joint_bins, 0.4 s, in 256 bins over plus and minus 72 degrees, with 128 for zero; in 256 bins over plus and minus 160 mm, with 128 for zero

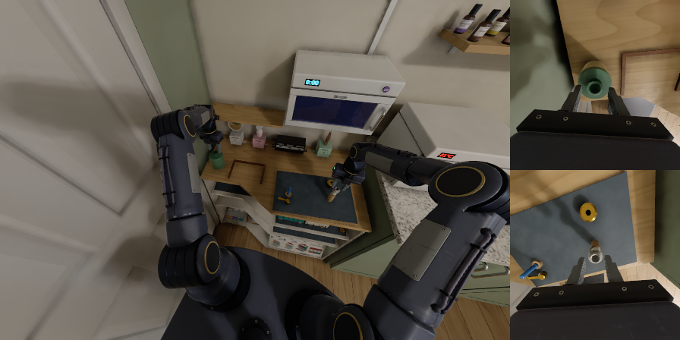R joints 1 52 9 76 -32 58 24, 572 -169 132, 0 0 -100, 0 -100 0, 36. L joints 23 53 -6 54 -15 65 -21, 572 476 130, -1 0 -100, 0 -100 0, 50. Torso joints 519. Base. Camera 44 29 786, 57 23 -79, 37 -93 0

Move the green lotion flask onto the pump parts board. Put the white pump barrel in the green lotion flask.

128 128 128 128 128 128 128 83 128 129 128 128 128 127 128 115 128 128 128 128
